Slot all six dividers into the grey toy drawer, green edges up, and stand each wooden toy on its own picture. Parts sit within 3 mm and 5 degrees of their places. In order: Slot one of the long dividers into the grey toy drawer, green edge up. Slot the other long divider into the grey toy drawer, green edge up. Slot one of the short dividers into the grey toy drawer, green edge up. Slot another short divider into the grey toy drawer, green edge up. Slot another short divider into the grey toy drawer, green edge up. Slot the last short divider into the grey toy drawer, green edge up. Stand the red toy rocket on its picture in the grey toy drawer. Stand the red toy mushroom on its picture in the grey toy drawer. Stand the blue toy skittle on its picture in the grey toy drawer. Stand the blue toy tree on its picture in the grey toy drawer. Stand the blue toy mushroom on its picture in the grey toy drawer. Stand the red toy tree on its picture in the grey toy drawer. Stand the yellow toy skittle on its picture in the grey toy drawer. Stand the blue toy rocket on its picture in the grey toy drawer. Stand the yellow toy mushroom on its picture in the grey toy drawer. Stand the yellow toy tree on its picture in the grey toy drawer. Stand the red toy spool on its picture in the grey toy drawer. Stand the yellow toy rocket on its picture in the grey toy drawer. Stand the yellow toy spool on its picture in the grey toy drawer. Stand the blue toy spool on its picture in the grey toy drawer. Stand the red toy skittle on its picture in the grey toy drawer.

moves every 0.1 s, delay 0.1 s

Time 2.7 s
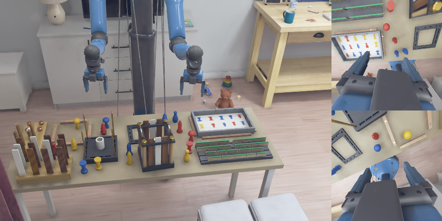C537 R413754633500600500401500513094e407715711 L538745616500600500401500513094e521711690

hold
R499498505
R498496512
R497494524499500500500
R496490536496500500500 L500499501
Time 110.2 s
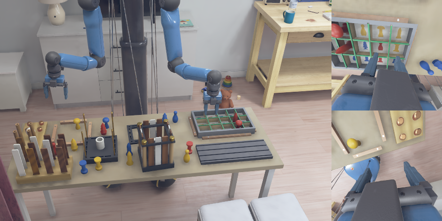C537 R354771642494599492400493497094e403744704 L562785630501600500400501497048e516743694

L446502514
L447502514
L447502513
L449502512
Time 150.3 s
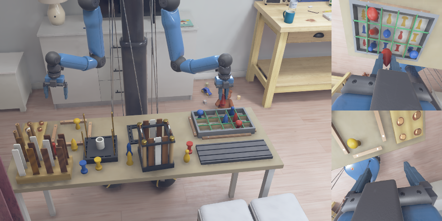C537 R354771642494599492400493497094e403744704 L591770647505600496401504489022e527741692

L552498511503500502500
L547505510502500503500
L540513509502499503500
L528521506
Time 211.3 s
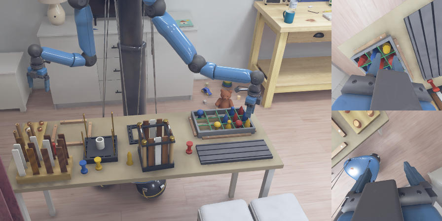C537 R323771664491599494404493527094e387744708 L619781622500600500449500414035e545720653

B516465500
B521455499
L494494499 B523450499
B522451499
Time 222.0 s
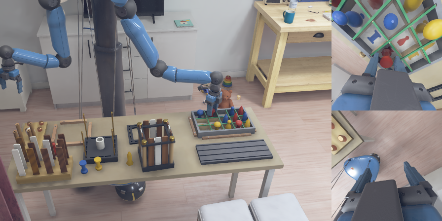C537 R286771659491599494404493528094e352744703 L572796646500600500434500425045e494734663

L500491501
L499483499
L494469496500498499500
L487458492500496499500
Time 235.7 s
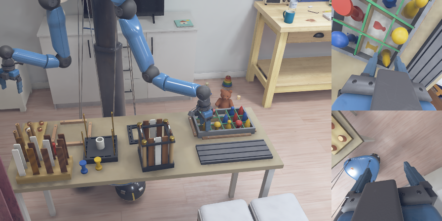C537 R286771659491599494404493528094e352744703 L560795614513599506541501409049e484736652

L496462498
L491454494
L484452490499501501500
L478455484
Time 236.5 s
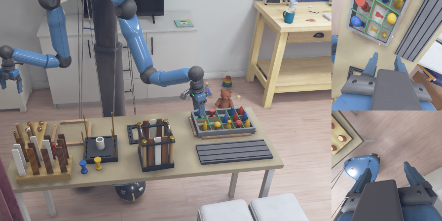C537 R286771659491599494404493528094e352744703 L547763603514599502539496408049e481736648

L464481465492502495500
L463484464492502497500
L463487463493502499500
L463490463494502501500
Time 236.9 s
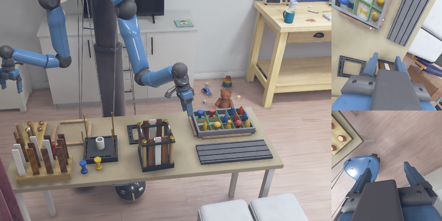C537 R286771659491599494404493528094e352744703 L529753586522597489535481408049e473738645

L462492463495502502500
L460494464497502503500
L459496465498502504500
L459498466498503504500
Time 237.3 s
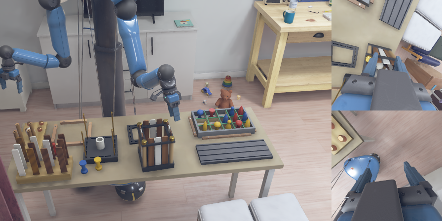C537 R286771659491599494404493528094e352744703 L514750571520596483533477409049e470737640

L457499467499503504500
L456498468499502504500
L455499471500502505500
L454500474501503505500
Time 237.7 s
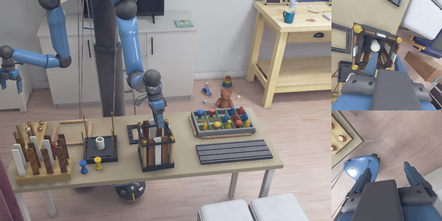C537 R286771659491599494404493528094e352744703 L493750555513597481531477408049e464733630

L452502476502503504500
L451504480502502504500
L450506484503502504500
L449509488505502504500
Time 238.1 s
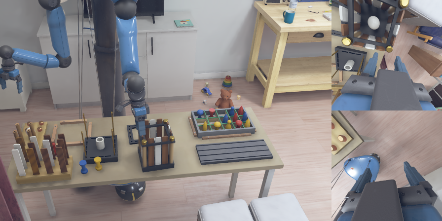C537 R286771659491599494404493528094e352744703 L472751545506598484529483406049e458730623

L449511492506502504500
L449515497508502503500
L450518501509502502500
L453523504508502502500
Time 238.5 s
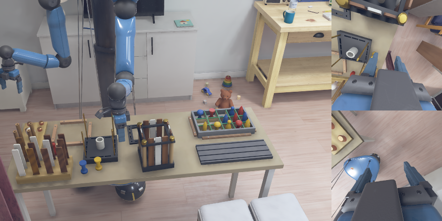C537 R286771659491599494404493528094e352744703 L449757541501600495527494404049e450727619

L456527505504501501500
L460532506501501500500
L467538507
L475541506500501501500
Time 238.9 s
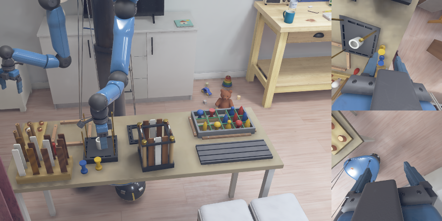C537 R286771659491599494404493528094e352744703 L432768543501600500525500403049e444728620

L484541505
L492534503
L496524501
L499513500
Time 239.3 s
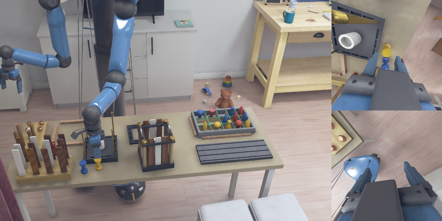C537 R286771659491599494404493528094e352744703 L424786545500600501524501403049e441729623

L500506500
L500502500
hold
hold
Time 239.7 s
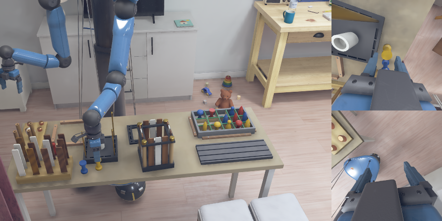C537 R286771659491599494404493528094e352744703 L424789545500600500524501403049e441729623

L501506500
L501512500
L501516500
L500517500
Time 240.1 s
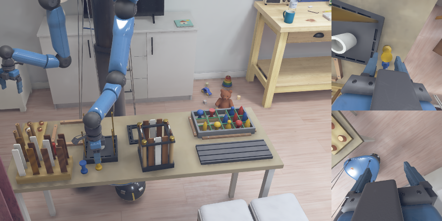C537 R286771659491599494404493528094e352744703 L424793545500600501524501403049e441729623

L500513500
L500506500
hold
L500500500
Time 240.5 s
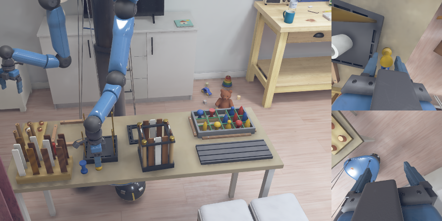C537 R286771659491599494404493528094e352744703 L424798545500600501524501403049e441729622

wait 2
L500500500500500500460
L500500500500500500460
L500499500500500500460
L500499500
L500500500500500500462
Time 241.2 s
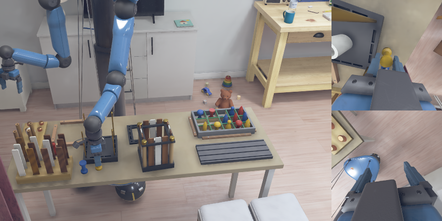C537 R286771659491599494404493528094e352744703 L424798545500600501524501403033e441729622

L500500500
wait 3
L500499500
L500497500
L500491500
L500482500
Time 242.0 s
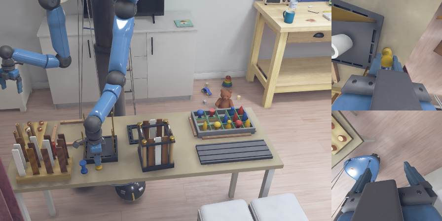C537 R286771659491599494404493528094e352744703 L424797545500600501524501403032e441729622

L500467501
L500455501
L500448501
L501446501500500500500
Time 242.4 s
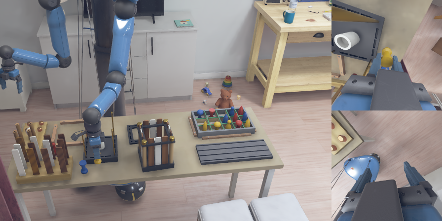C537 R286771659491599494404493528094e352744703 L424781545500600500524500403032e441729622

L502446505496500500500
L504450509492500501500
L505463513491500502500
L507476516490500502500
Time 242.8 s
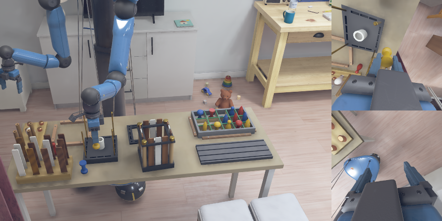C537 R286771659491599494404493528094e352744703 L425759548498600491524492403032e442731626

L508482517489500502500
L509484518490500502500
L515489528491500502500
L522495539492500501500
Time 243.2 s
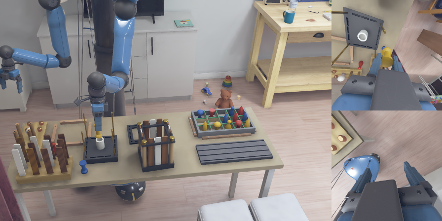C537 R286771659491599494404493528094e352744703 L429750556495597476525478406032e446738638

L528502544495500500500
L532508544498500498500
L535512541501499497500
L538513538503499496500
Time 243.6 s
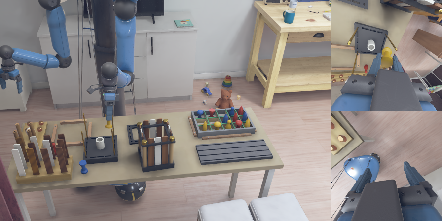C537 R286771659491599494404493528094e352744703 L439751572496595469525471408032e450743655

L541513535504500496500
L543513533504500496500
L545513531505499496500
L547513528505499495500
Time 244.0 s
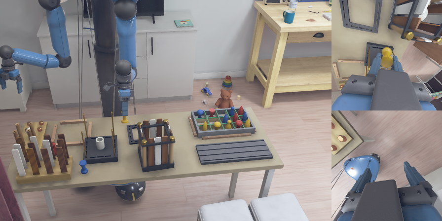C537 R286771659491599494404493528094e352744703 L457757588501596473524474406032e452744671

L549513525506499495500
L550513523506499496500
L551513521506500497500
L552513519506500498500
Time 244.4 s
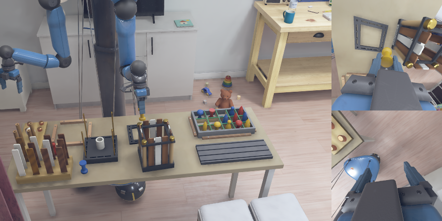C537 R286771659491599494404493528094e352744703 L480763601507598482524481405032e450744676

L552513518506499498500
L552513517506499499500
L552513516506500500500
L552513515505500501500
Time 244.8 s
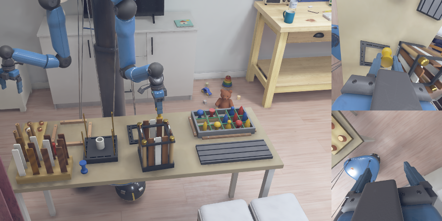C537 R286771659491599494404493528094e352744703 L502768609507599490524488404032e453744670

L552512515505500502500
L552512515505500503500
L552512515505500503500
L552512515505500504500
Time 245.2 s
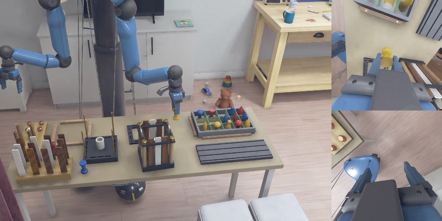C537 R286771659491599494404493528094e352744703 L524774616503600497524496403032e465743663

L552513516
L551513516
L546513516
L540512515
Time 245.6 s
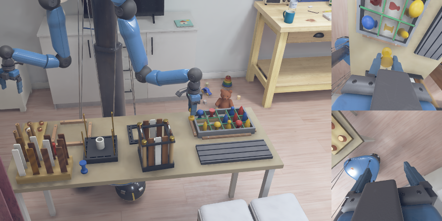C537 R286771659491599494404493528094e352744703 L546779623500600500524500403032e478740659

L529510511
L519508507
L510505503
L504503501
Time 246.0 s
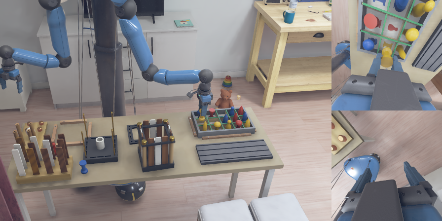C537 R286771659491599494404493528094e352744703 L557783628500600500524500403032e484737658

hold
hold
hold
L499505500
